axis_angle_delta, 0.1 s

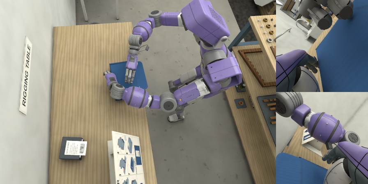R 512 15 975, 16 38 -91, 28 87 41, 96, tips 1 -5 122, 21 105 125, 4 106 125, -12 107 121. L 659 6 910, 30 -21 -93, 2 98 -21, 94, tips 17 8 124, 23 -103 125, 4 -101 125, -13 -102 121. Base. Camera 645 591 2108, -12 -38 -92, -98 17 6

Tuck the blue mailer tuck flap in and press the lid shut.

right position: -0.8 0.4 -0.9; rotation: -0.98 -0.17 -0.06 8.6; gripper: 9.6; thumb: 0.4 -0.1 0.0; index: 0.0 0.1 0.0; middle: 0.0 0.0 0.1; ring: 0.0 0.0 0.0
left position: 0.0 0.0 -0.1; rotation: 0.31 -0.62 -0.72 0.3; gripper: 9.3; thumb: -0.1 0.0 0.0; index: 0.0 0.2 0.1; middle: 0.0 0.1 0.1; ring: 0.0 0.0 0.0
base: 0.0 0.0 0.0
